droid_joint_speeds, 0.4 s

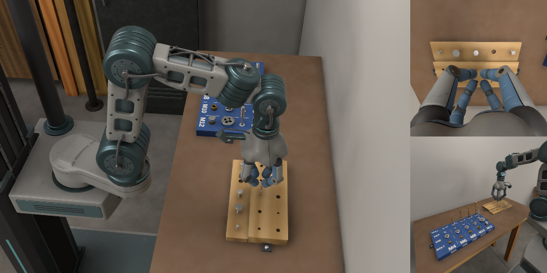R joints 19 -21 3 111 -1 66 -43, 542 -42 90, -1 1 -100, 70 71 0, 16, tips 0 -18 157, 18 0 158, 0 18 157, -18 0 158. Torso joints 545. Base. Camera 510 -789 980, -9 70 -71, 99 12 -2

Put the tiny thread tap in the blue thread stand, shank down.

[0.02, 0.00, 0.15, 0.16, 0.00, -0.31, -0.02, 0.90, 0.000, 0.000, 0.000, 0.000, 0.000, 0.000, 0.000, 0.000, 0.000, 0.000, 0.000, 0.000, 0.000, 0.000, 0.000, 0.000]
